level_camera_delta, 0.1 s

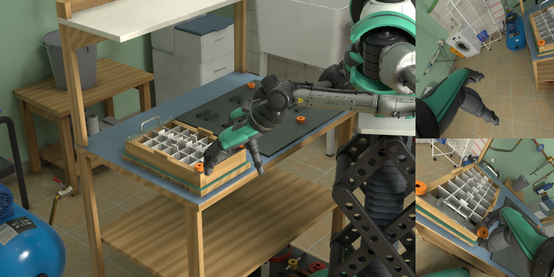R 74 937 1754, 0 100 -1, -77 1 64, 25, tips 15 27 124, 24 66 125, 6 67 126, -9 40 61, -21 40 55. L 42 764 1301, 0 100 0, 98 0 -22, 96, tips 15 12 123, 21 -106 124, 4 -106 125, -13 -107 122, -28 -104 102. Base. Camera 1833, -1 47 88, 100 3 0

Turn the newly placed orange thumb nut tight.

R500500501501459500503t500498500i500501500m500502500r500500500l501500500 L500500501 B500500500
